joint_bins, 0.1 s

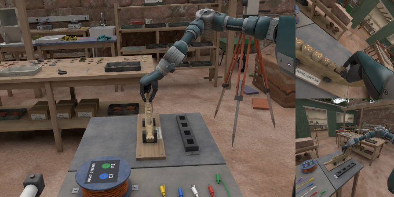R joints 100 33 -118 95 -129 51 -101, 647 -84 140, 8 -2 -100, 100 5 8, 1, tips 15 36 124, 16 59 125, 7 45 63, -10 43 56, -22 42 51. Torso joints 770. Base. Camera 598 1024 558, 4 -94 -35, -100 -3 -4

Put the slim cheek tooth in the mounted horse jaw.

127 128 128 128 127 128 129 0 128 128 128 128 128 128 128 128 128 128 128 128 128 128 128 128 128 128 128
